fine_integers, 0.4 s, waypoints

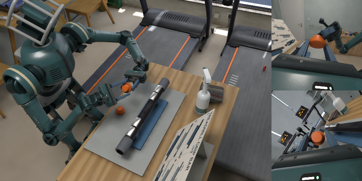R 488 27 211, 50 86 -8, 65 -43 -63, 56. L 487 54 191, 9 -99 8, -98 -10 -15, 50. Base. Camera 998 -666 1082, -38 58 -72, 87 48 -7
48836,2672,21075,-17339,-3182,-10658,5613,48718,5407,19128,11427,-12176,14327,4976,0,0,0

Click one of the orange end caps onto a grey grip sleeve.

47922,-5677,21622,-19183,-5447,-10482,5613,48331,16615,16955,12241,-14086,14403,3995,1,-6,-2
